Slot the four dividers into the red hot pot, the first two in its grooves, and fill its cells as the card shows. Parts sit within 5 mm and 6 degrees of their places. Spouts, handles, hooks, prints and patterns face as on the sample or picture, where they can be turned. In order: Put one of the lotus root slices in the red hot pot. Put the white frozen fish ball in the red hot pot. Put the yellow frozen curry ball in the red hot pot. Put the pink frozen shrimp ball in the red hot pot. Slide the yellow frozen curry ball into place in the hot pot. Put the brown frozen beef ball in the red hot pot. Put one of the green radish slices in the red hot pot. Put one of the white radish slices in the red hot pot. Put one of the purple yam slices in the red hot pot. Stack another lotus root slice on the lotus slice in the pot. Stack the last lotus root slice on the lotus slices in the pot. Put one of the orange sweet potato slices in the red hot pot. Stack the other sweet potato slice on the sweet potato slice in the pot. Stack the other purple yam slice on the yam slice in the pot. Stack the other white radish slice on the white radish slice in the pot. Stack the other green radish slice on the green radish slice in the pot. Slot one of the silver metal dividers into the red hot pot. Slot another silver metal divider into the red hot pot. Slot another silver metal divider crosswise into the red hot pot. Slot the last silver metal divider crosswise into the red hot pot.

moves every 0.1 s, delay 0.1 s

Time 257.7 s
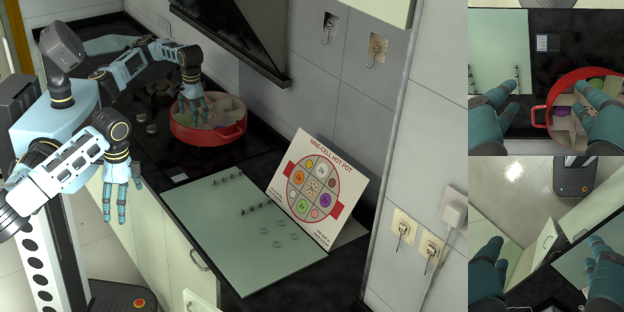C535 R433723510500600500518500598112t519434631i519566631m481566631r481434631e376699470 L466748654500600500448500585080t518548631i519452631m481452631r481548631e422713713

hold
hold
hold
hold
hold
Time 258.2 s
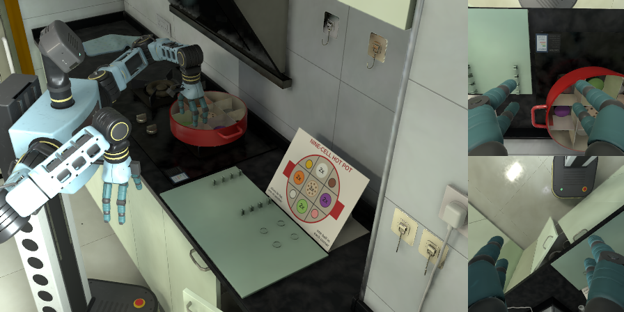C535 R433723510500600500518500598112t519434631i519566631m481566631r481434631e376699470 L466748654500600500448500585080t518548631i519452631m481452631r481548631e422713713

done
